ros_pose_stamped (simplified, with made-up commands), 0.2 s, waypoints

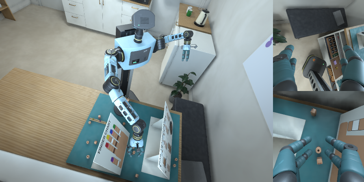R 702 -371 84, 41 -24 -88, -50 -86 0, 32, tips 19 -24 131, 19 24 131, -19 23 131, -19 -23 131. L 245 467 250, 51 -13 -85, 43 -82 38, 112, tips 19 66 131, 19 -66 131, -19 -66 131, -19 66 131. Base. Camera 820 -607 1051, -45 42 -79, 53 84 15
right_pose: {position: {x: 0.7017, y: -0.3711, z: 0.0843}, orientation: {x: 0.937, y: -0.253, z: 0.234, w: 0.063}}
right_gripper: {position: 0.0316}
right_thumb: {thumb_x: 0.0186, thumb_y: -0.0238, thumb_z: 0.1306}
right_index: {index_x: 0.0186, index_y: 0.0240, index_z: 0.1312}
right_middle: {middle_x: -0.0186, middle_y: 0.0235, middle_z: 0.1307}
right_ring: {ring_x: -0.0186, ring_y: -0.0234, ring_z: 0.1309}
left_pose: {position: {x: 0.2447, y: 0.4670, z: 0.2504}, orientation: {x: 0.924, y: 0.269, z: 0.233, w: 0.140}}
left_gripper: {position: 0.1117}
left_thumb: {thumb_x: 0.0186, thumb_y: 0.0661, thumb_z: 0.1310}
left_index: {index_x: 0.0186, index_y: -0.0661, index_z: 0.1310}
left_middle: {middle_x: -0.0186, middle_y: -0.0661, middle_z: 0.1310}
left_ring: {ring_x: -0.0186, ring_y: 0.0661, ring_z: 0.1310}
base: {forward: 0.0000, left: 0.0000, turn_left: 0.000}

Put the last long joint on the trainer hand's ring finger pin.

right_pose: {position: {x: 0.7034, y: -0.3696, z: 0.0608}, orientation: {x: 0.937, y: -0.253, z: 0.234, w: 0.063}}
right_thumb: {thumb_x: 0.0186, thumb_y: -0.0236, thumb_z: 0.1306}
right_middle: {middle_x: -0.0186, middle_y: 0.0237, middle_z: 0.1308}
right_ring: {ring_x: -0.0186, ring_y: -0.0237, ring_z: 0.1309}
left_pose: {position: {x: 0.2449, y: 0.4669, z: 0.2504}, orientation: {x: 0.924, y: 0.269, z: 0.233, w: 0.140}}
base: {forward: 0.0000, left: -0.0001, turn_left: 0.001}
